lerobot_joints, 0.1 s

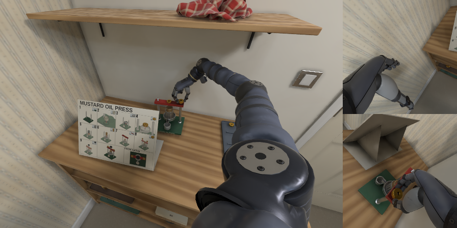R joints 66 72 -65 49 119 -76 -75, 521 -588 194, 0 0 -100, 69 72 0, 25, tips 15 27 124, 24 67 125, 6 67 125, -10 41 65, -21 39 59. L joints 89 51 -55 105 68 -98 45, 556 253 428, 0 0 -100, -100 0 0, 96, tips 15 12 123, 21 -106 124, 4 -106 125, -13 -107 122, -28 -104 102. Torso joints 798. Base. Head -47 41. Camera 108 -62 668, 51 -55 -66, -73 -68 0
{"right_j1.pos": 66.1, "right_j2.pos": 71.5, "right_j3.pos": -64.5, "right_j4.pos": 49.3, "right_j5.pos": 118.5, "right_j6.pos": -76.1, "right_j7.pos": -75.4, "right_grip.pos": 26, "right_thumb_x.pos": 15.2, "right_thumb_y.pos": 26.6, "right_thumb_z.pos": 124.3, "right_index_x.pos": 23.7, "right_index_y.pos": 67.0, "right_index_z.pos": 125.2, "right_middle_x.pos": 6.1, "right_middle_y.pos": 66.5, "right_middle_z.pos": 124.9, "right_ring_x.pos": -9.7, "right_ring_y.pos": 40.5, "right_ring_z.pos": 65.0, "right_little_x.pos": -21.2, "right_little_y.pos": 39.4, "right_little_z.pos": 58.5, "left_j1.pos": 88.6, "left_j2.pos": 51.4, "left_j3.pos": -55.4, "left_j4.pos": 105.0, "left_j5.pos": 68.4, "left_j6.pos": -98.2, "left_j7.pos": 44.9, "left_grip.pos": 100, "left_thumb_x.pos": 15.1, "left_thumb_y.pos": 12.0, "left_thumb_z.pos": 123.1, "left_index_x.pos": 21.1, "left_index_y.pos": -105.7, "left_index_z.pos": 124.2, "left_middle_x.pos": 4.0, "left_middle_y.pos": -106.2, "left_middle_z.pos": 125.3, "left_ring_x.pos": -12.5, "left_ring_y.pos": -106.9, "left_ring_z.pos": 121.5, "left_little_x.pos": -28.1, "left_little_y.pos": -104.4, "left_little_z.pos": 102.2, "t1.pos": 798.1, "forward.pos": 0.0, "left.pos": 0.0, "turn_left.pos": 0.0, "pan.pos": -47.0, "tilt.pos": 41.0}

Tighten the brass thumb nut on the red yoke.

{"right_j1.pos": 64.0, "right_j2.pos": 74.9, "right_j3.pos": -64.6, "right_j4.pos": 55.6, "right_j5.pos": 118.3, "right_j6.pos": -69.4, "right_j7.pos": -66.7, "right_grip.pos": 9, "right_thumb_x.pos": 17.2, "right_thumb_y.pos": 50.5, "right_thumb_z.pos": 115.8, "right_index_x.pos": 21.7, "right_index_y.pos": 55.1, "right_index_z.pos": 121.4, "right_middle_x.pos": 5.6, "right_middle_y.pos": 56.1, "right_middle_z.pos": 120.5, "right_ring_x.pos": -9.8, "right_ring_y.pos": 40.5, "right_ring_z.pos": 62.2, "right_little_x.pos": -21.1, "right_little_y.pos": 39.3, "right_little_z.pos": 56.2, "left_j1.pos": 88.5, "left_j2.pos": 51.4, "left_j3.pos": -55.4, "left_j4.pos": 105.0, "left_j5.pos": 68.5, "left_j6.pos": -98.2, "left_j7.pos": 44.9, "left_grip.pos": 100, "left_thumb_x.pos": 15.1, "left_thumb_y.pos": 12.0, "left_thumb_z.pos": 123.1, "left_index_x.pos": 21.1, "left_index_y.pos": -105.7, "left_index_z.pos": 124.2, "left_middle_x.pos": 4.0, "left_middle_y.pos": -106.2, "left_middle_z.pos": 125.3, "left_ring_x.pos": -12.5, "left_ring_y.pos": -106.9, "left_ring_z.pos": 121.5, "left_little_x.pos": -28.1, "left_little_y.pos": -104.4, "left_little_z.pos": 102.2, "t1.pos": 798.1, "forward.pos": 0.0, "left.pos": 0.0, "turn_left.pos": 0.0, "pan.pos": -46.9, "tilt.pos": 41.0}
